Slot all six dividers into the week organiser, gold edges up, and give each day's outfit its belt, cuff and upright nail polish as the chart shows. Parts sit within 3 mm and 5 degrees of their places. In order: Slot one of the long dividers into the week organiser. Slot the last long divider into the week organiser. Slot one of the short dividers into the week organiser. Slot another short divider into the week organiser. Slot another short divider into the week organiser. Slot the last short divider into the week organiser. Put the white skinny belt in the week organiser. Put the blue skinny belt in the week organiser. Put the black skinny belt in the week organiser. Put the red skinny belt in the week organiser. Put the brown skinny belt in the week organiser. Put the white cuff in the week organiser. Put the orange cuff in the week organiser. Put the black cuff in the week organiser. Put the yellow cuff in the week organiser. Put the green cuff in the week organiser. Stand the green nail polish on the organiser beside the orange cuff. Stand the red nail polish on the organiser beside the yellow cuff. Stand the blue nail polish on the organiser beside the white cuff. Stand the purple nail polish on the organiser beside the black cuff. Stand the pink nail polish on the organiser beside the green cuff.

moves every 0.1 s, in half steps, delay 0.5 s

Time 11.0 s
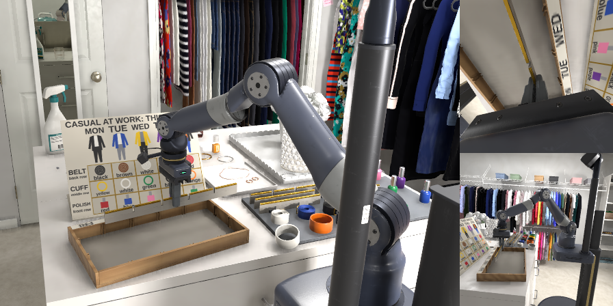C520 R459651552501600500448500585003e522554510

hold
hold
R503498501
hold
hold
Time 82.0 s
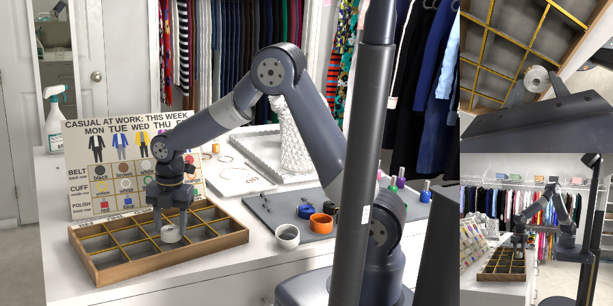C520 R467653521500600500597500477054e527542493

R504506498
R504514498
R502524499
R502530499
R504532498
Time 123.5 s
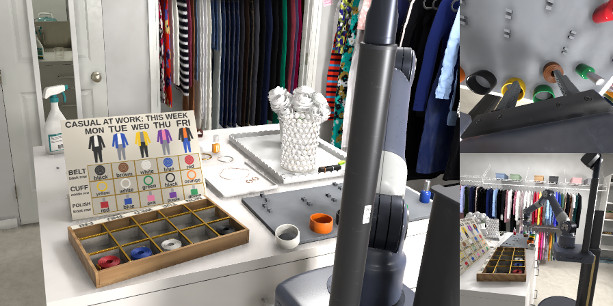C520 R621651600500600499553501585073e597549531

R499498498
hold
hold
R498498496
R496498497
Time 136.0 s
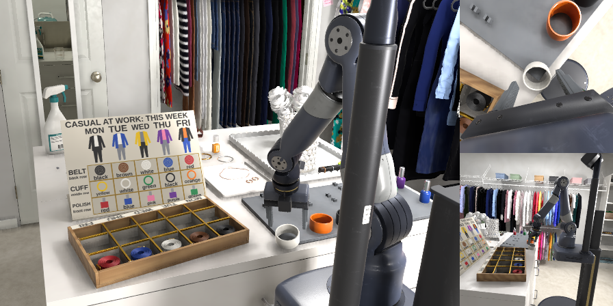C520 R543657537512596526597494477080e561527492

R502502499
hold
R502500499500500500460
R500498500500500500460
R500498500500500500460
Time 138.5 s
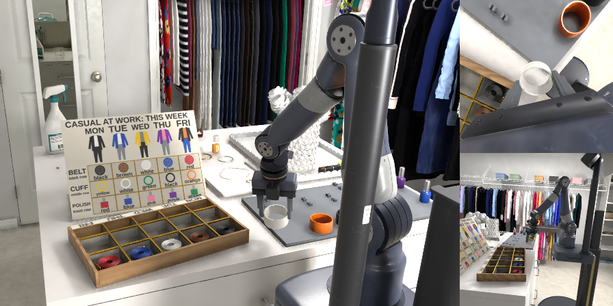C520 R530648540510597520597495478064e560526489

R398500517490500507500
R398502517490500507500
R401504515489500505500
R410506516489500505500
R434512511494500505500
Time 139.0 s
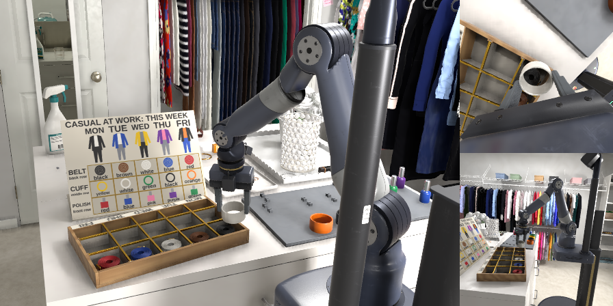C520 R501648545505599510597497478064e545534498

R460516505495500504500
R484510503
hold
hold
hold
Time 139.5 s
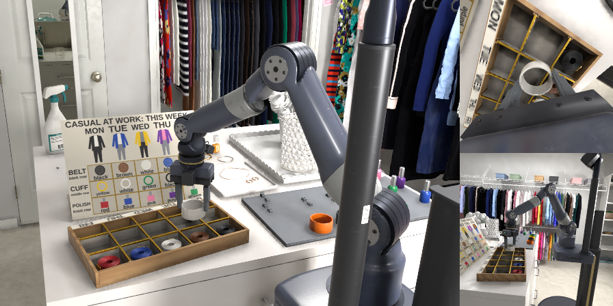C520 R476650549501600501598499478064e531545506

R502498499
hold
hold
R504496498
hold
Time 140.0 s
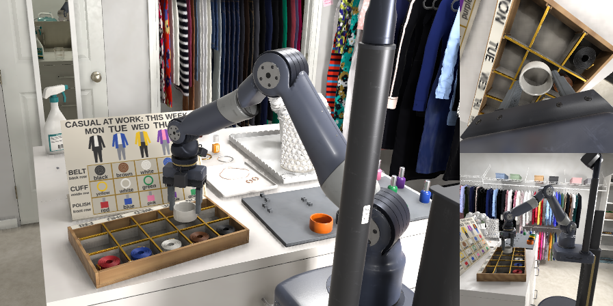C520 R473651549500600500598500478064e529546507

hold
hold
R502508499
R502518499
R504528498
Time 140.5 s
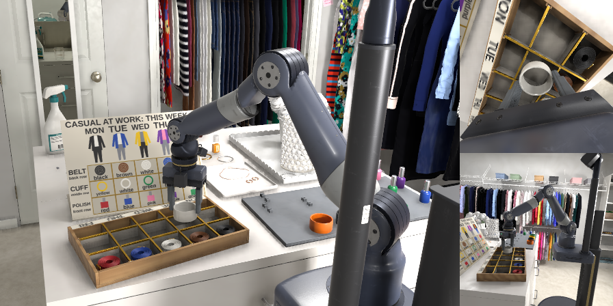C520 R473651549500600500598500478064e529546507

R504532498
R502532499
R502530499
R504522498
R504514498
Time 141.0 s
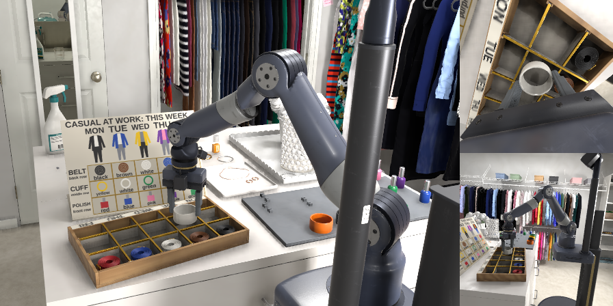C520 R473655549500600500598500478064e528548508

R502506499
R502502499
hold
hold
R502502499500500500510
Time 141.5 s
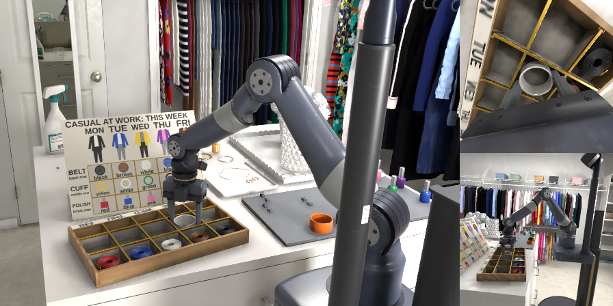C520 R473662549500600500598500478064e525551510

R502502499500500500505
hold
hold
hold
hold
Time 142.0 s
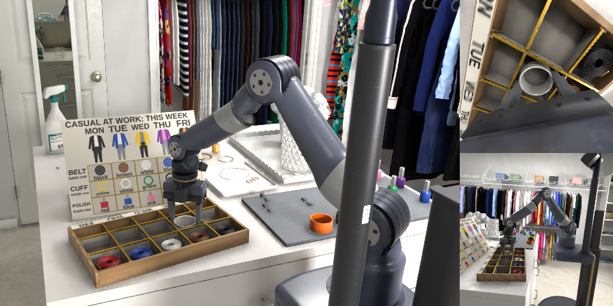C520 R473662549500600500598500478064e526551510

R503478501
R503456501
R506440499
R515438499
R544450504
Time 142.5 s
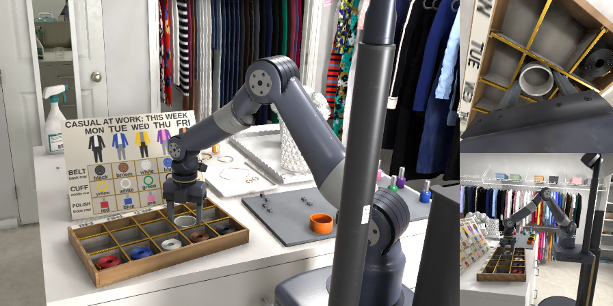C520 R473662549500600500598500478069e525551510

R576468506
R598484507
R607494507500500500503
R612500507
R612502509502500499504
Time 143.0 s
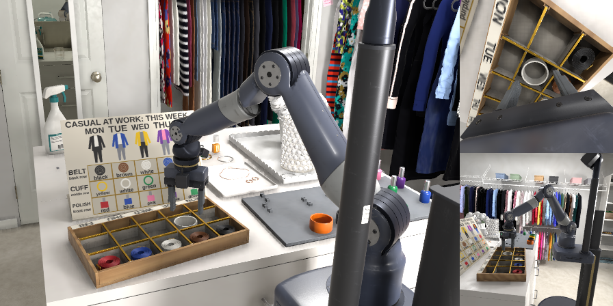C520 R480649550500600500598500478069e532544506

R610502508
R610502508
R612502509
R612502509499500498505
R610500508
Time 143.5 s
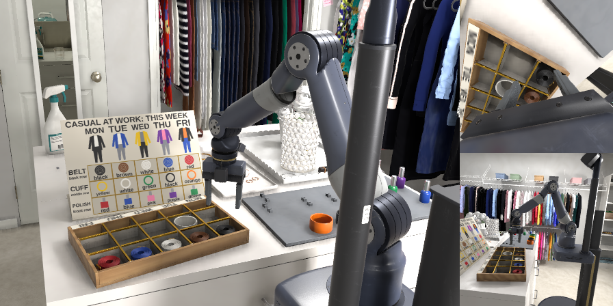C520 R505648552499600500598501478075e548535504

R610502508
R612502509500500500500
R610502508
R605506508
R596510508
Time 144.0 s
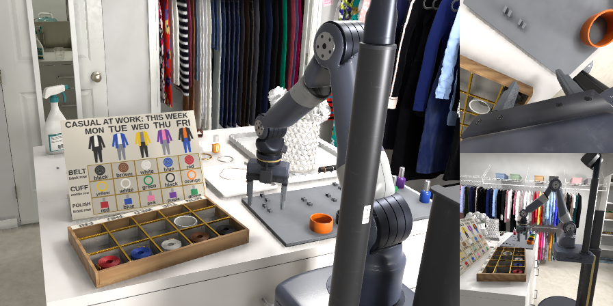C520 R538649554500600500598500478080e562530502

R574514507
R546516503
R521512501
R507504501
hold
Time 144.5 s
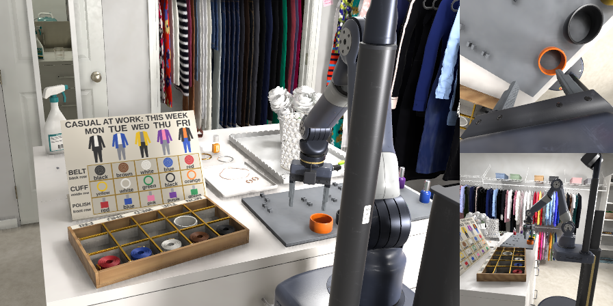C520 R564651556499600500598501478080e573529502

hold
hold
hold
R500500500
hold
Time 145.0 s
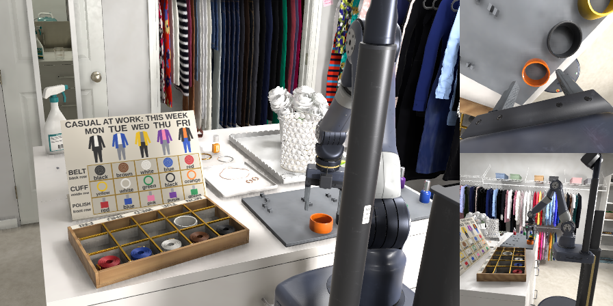C520 R570653557500600500598500478080e575529504

R500500500
hold
hold
R498516496
R498530496
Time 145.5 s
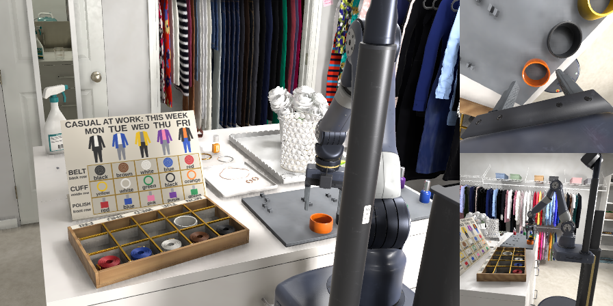C520 R570653557500600500598500478080e575529504

R499532498
R501528497
R501522497
R501514497
R500506500
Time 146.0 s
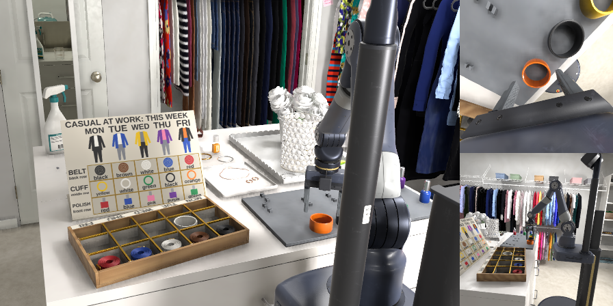C520 R570657557500600500598500478080e575530507

R500502500
hold
R501500497500500500460
R502500499500500500460
R502500499500500500460
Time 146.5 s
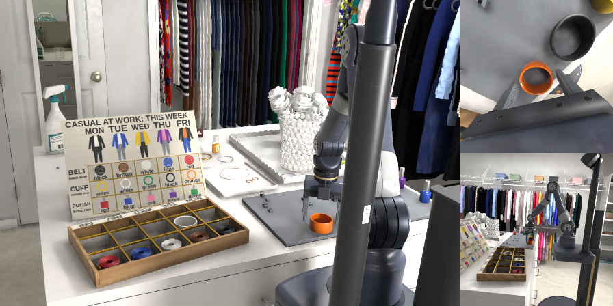C520 R570661557500600500598500478080e574533511

R500498500500500500460
R500498500500500500490
R500500500500500500490
R502500499500500500490
hold
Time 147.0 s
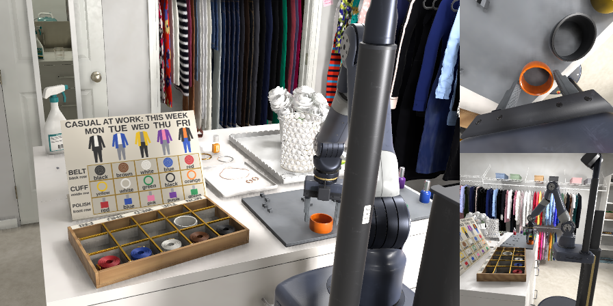C520 R570662557500600500598500478066e574533511

hold
hold
hold
hold
R499480498
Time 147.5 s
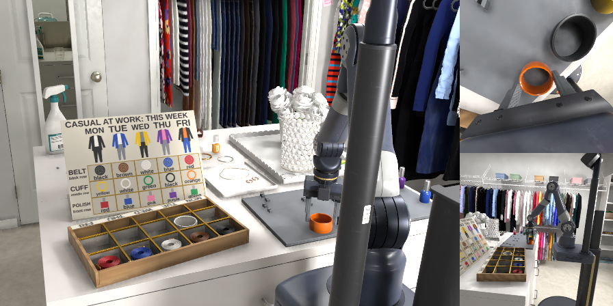C520 R570662557500600500598500478065e574533511

R499460498
R495446498
R485446496
R456458487
R426472479
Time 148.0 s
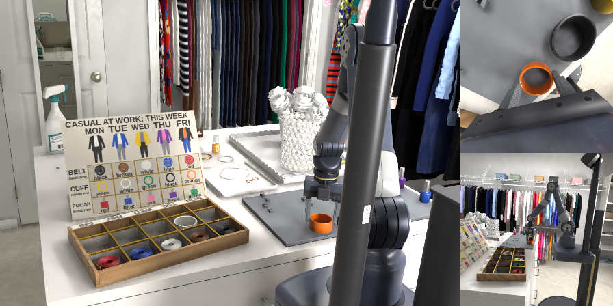C520 R569660557500600500598500478065e574532510

R406484473
R399494472
R397500473
R399500472
R398500471
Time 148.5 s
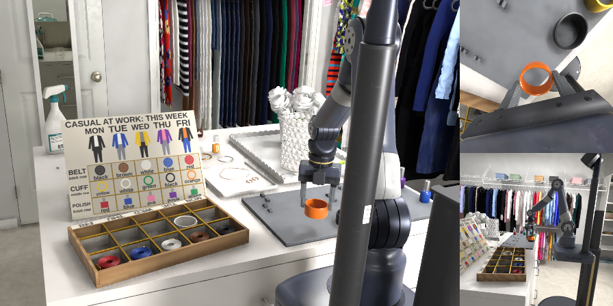C520 R558648553500600500598500478065e572528499

R398502471
R396502471
R396500471
R399500472
R399502472
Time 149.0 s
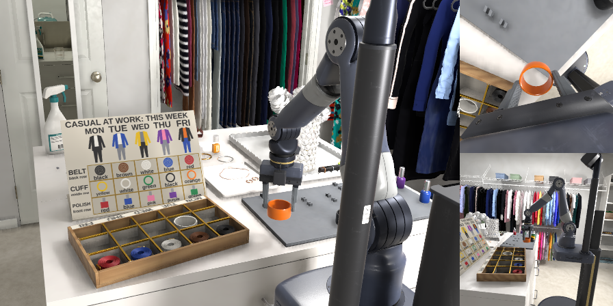C520 R532648547501600500598500478065e562528497

R396502471
R396502471
R399500472
R399500472
R398500471
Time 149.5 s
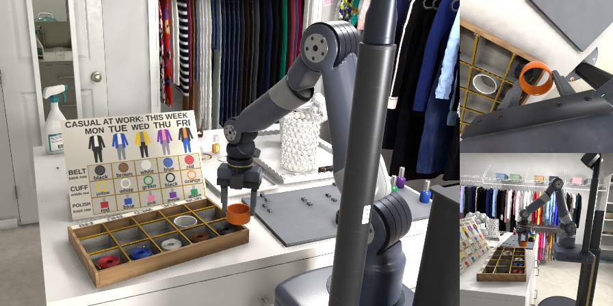C520 R504648539500600500598500478065e549532497

R401500471
R401500471
R399500472
R401500471
R401500471
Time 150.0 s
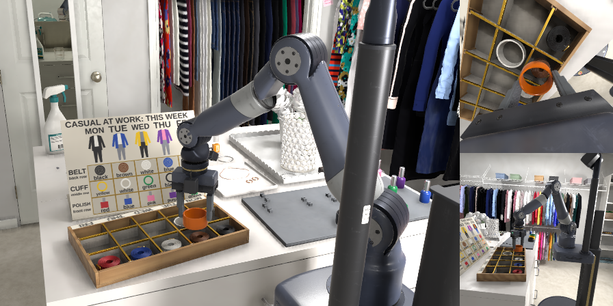C520 R476648531500600500598500478065e533539497

R399500472
R401500473
R406504473
R413508474
R436512481
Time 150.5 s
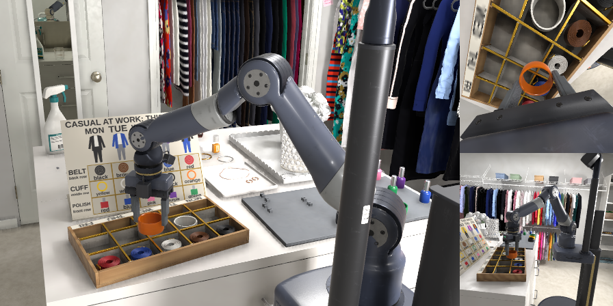C520 R448648523500600500598500478065e517551495

R461514487
R484508494501502502500
R496502497
hold
hold
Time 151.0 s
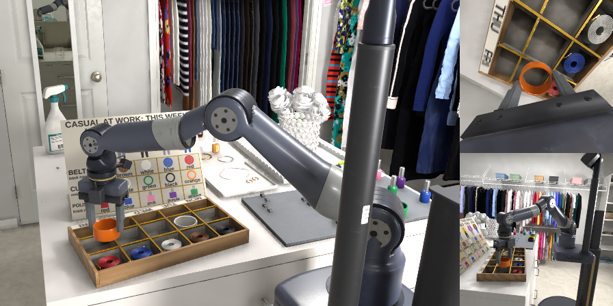C520 R424650517500600500598499479065e502570493

hold
hold
R504496500
hold
hold
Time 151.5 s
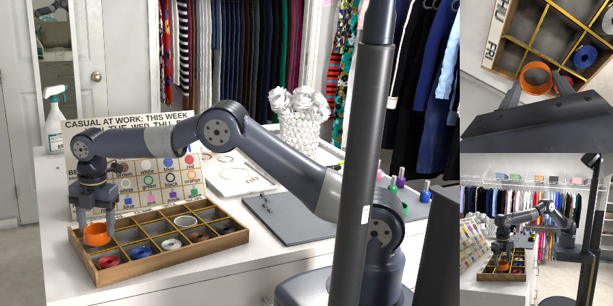C520 R421652516500600500597500478065e500573493

hold
R502506499
R502516499
R502526499
R502530499
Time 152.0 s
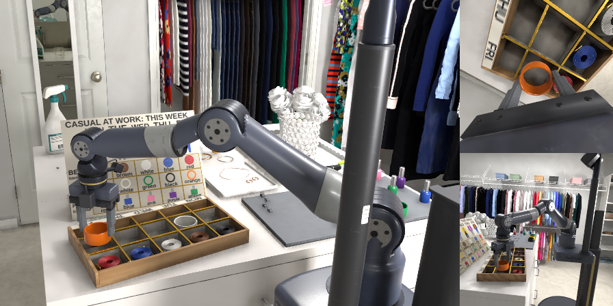C520 R421651516500600500597500478065e500573493

R502532499
R504530498
R504522498
R502514499
R503506501
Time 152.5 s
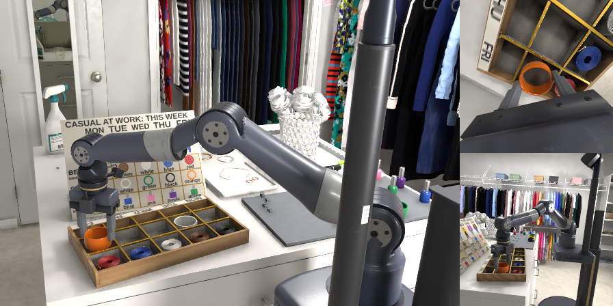C520 R421657516500600500597500478065e499575493

hold
hold
R503502501500500500510
R503502501500500500504
hold
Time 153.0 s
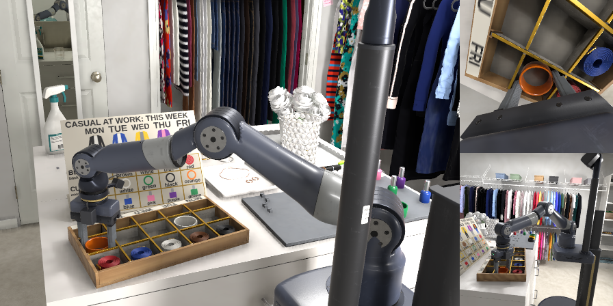C520 R421662516500600500597500478065e498577493

hold
hold
hold
R504478498
R504456498
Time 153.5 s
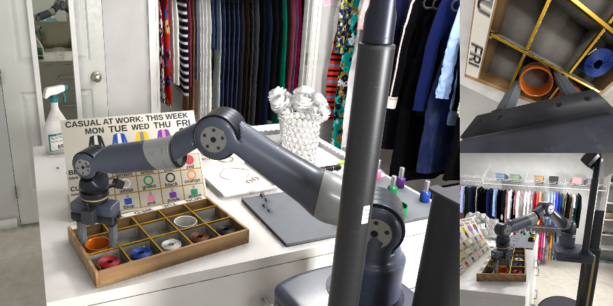C520 R421663516500600500597500478069e498577494

R504440500
R512438503
R538450511
R568466517
R591480524
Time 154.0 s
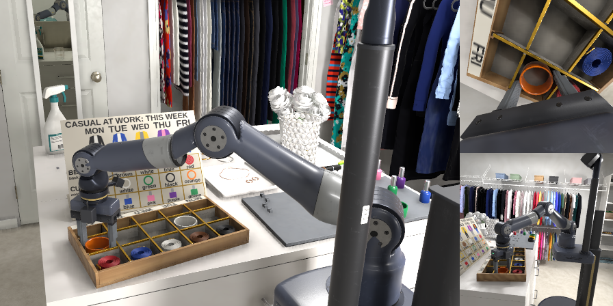C520 R421658516500600500597500478069e499575493

R602490529
R605496530
R604500529499500498503
R607500530
R605500530
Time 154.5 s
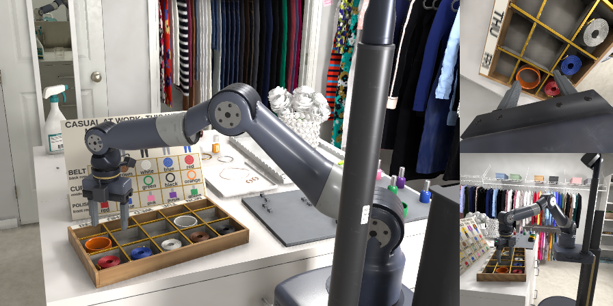C520 R434647520499600500597500478069e509559494

R605498530
R604500529502498499503
R606500528
R606500528
R605500530
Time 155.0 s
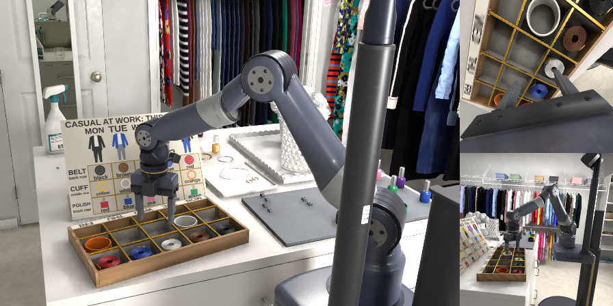C520 R465648529500600499597500478072e526544496

R605500530499502498503
R604500529
R607500530500500500500
R605500530
R605500530
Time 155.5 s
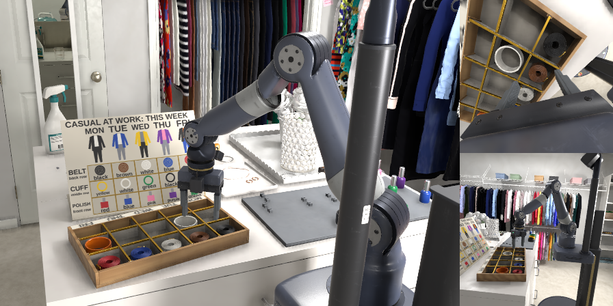C520 R490648536500600500598501479075e542535498

R605500530
R605500530499500498503
R607502530
R604502529
R605500530
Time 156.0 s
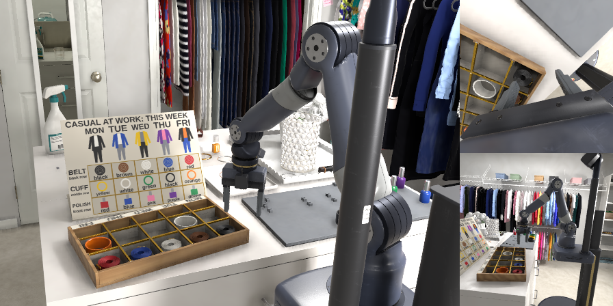C520 R521649545499600500598501478078e555530499

R605500530
R605500530
R606502532
R603502531
R603502531
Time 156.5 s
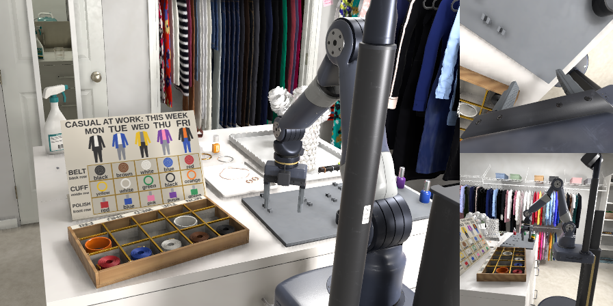C520 R547649553499600499598500478081e567529500

R598504529
R591508528
R569514521
R544518513
R519512507
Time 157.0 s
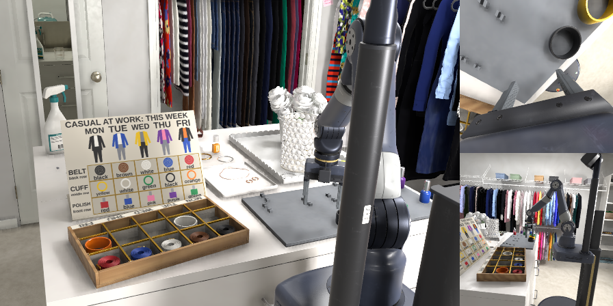C520 R575650561499600500598500478081e577529504

hold
hold
hold
hold
hold
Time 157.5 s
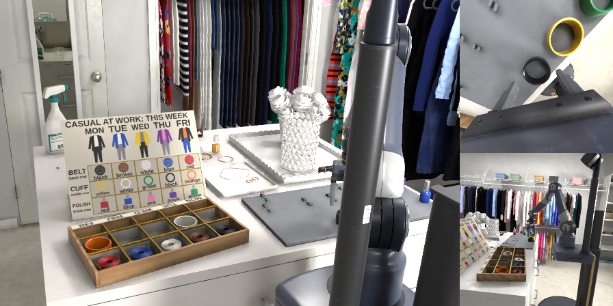C520 R591653566500600500598500478081e583532510

R499500498
hold
hold
R500500500
hold
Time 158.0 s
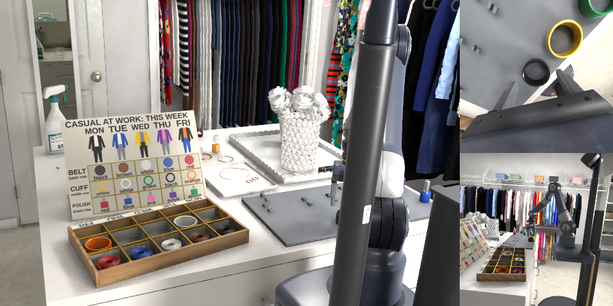C520 R590653566500600500598500478081e583532510

R500502500
R499514498
R501528497501500502500
R501530497
R502526499
R499520498
R499516498
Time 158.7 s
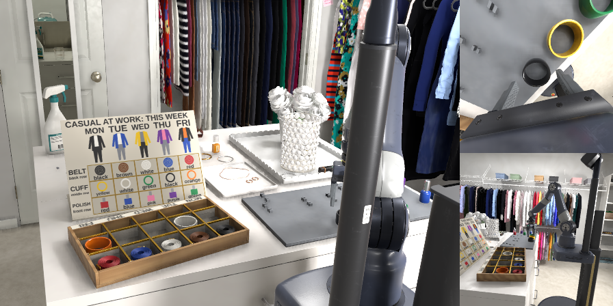C520 R590655566500600500598500478081e583533511

hold
R500502500
hold
R500500500500500500460
R502500499500500500460
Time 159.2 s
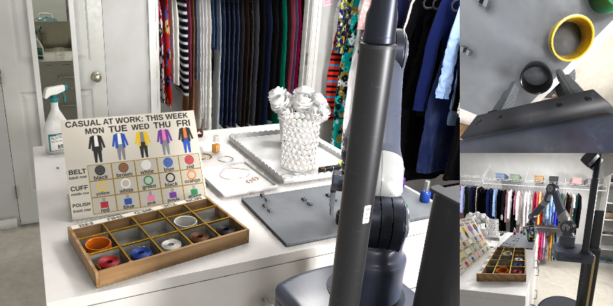C520 R590661566500600500598500478081e584535516

R501498497500500500460
R499498498500500500460
R500500500500500500490
R500500500500500500490
R502498499500500500490
hold
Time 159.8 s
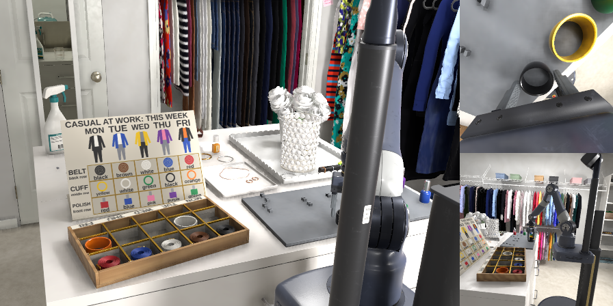C520 R590662566500600500598500478066e584535516

hold
R499500498
hold
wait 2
R500478500
R500458500
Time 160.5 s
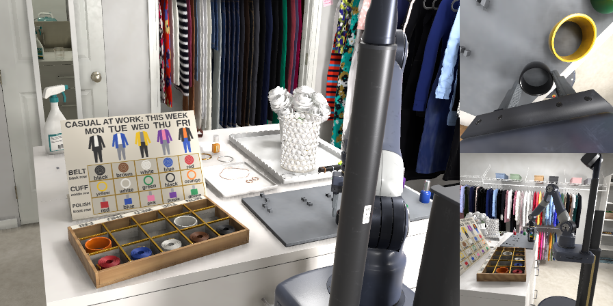C520 R590662566500600500598500478065e584536516

R494446496
R481446493
R453456489
R423472481
R404486474
R399494472500500500500
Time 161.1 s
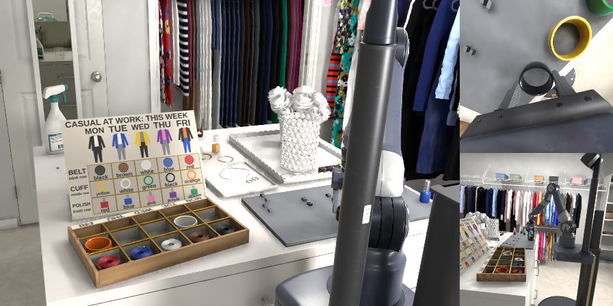C520 R590656566500600500598500478065e583532511

R395500474
R395500474
R395500474
R395500474
R395500474
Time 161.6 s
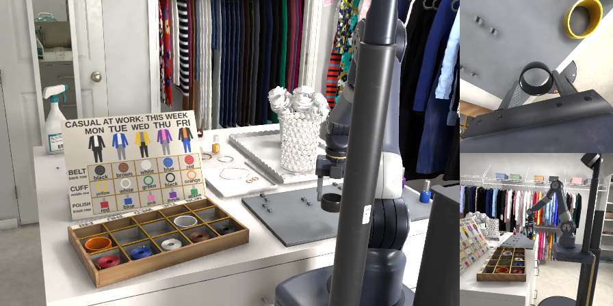C520 R572648561500600500598500478065e575529502

R395500474
R394500472
R397502473
R395500474501500502500
R395500474
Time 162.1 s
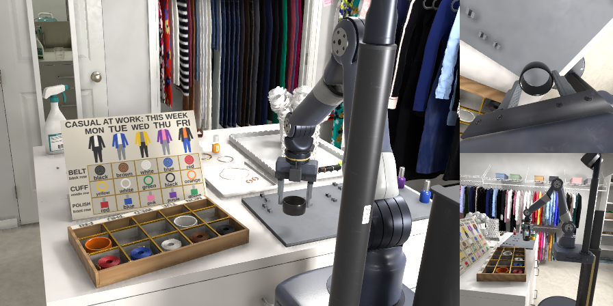C520 R543648554501600500598499478065e565529500

R392500473
R397502473
R395500474
R397500473
R395500474
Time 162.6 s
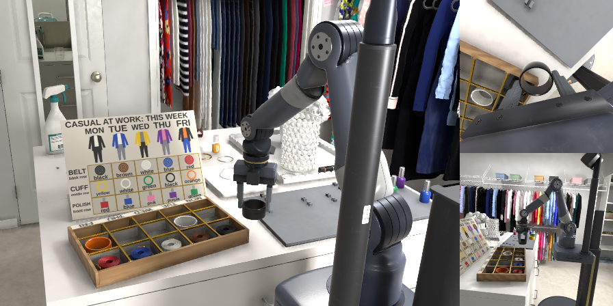C520 R515648546500600500598500478065e552532500

R397500473
R397500473
R397500473
R398500475
R397500473
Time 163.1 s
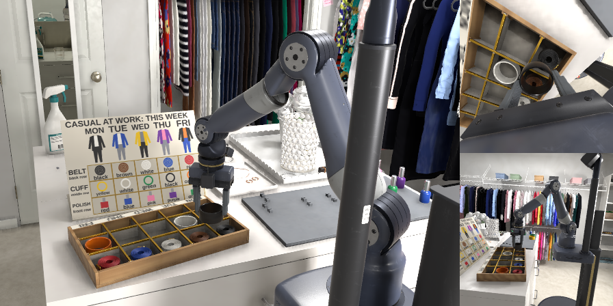C520 R486648539500600500598500478065e537538499

R402502475
R412506477
R434512482
R458516486
R482510495
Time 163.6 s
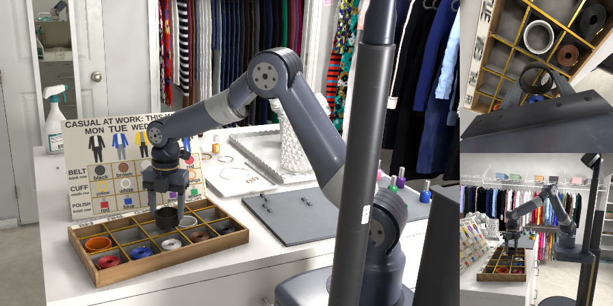C520 R457648532500600500598500478065e520549498

hold
hold
hold
hold
hold
